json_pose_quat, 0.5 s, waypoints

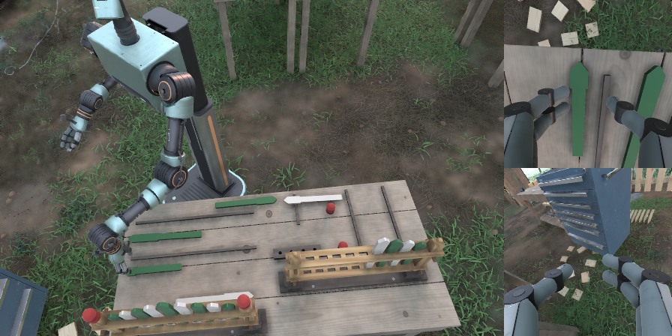R 413 -262 198, 87 8 -48, -5 -97 -25, 38, tips 0 -28 145, 12 27 146, -12 26 146. L 562 308 77, 1 -1 -100, -71 -70 0, 47, tips 0 33 146, 12 -32 147, -12 -31 146. Base. Camera 516 1029 1323, -38 -41 -82, -65 75 -8
{"right": {"position": [0.413, -0.262, 0.198], "rotation": [0.097, -0.857, 0.084, -0.499], "gripper": 0.038, "thumb": [0.000, -0.028, 0.145], "index": [0.012, 0.027, 0.146], "middle": [-0.012, 0.026, 0.146]}, "left": {"position": [0.562, 0.308, 0.077], "rotation": [0.002, 0.922, -0.387, 0.008], "gripper": 0.047, "thumb": [0.000, 0.033, 0.146], "index": [0.012, -0.032, 0.147], "middle": [-0.012, -0.031, 0.146]}, "base": [0.000, 0.000, 0.000]}

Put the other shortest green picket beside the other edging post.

{"right": {"rotation": [0.096, -0.857, 0.084, -0.500], "index": [0.012, 0.026, 0.146]}, "left": {"position": [0.582, 0.307, 0.064], "rotation": [0.001, 0.922, -0.387, 0.010]}}
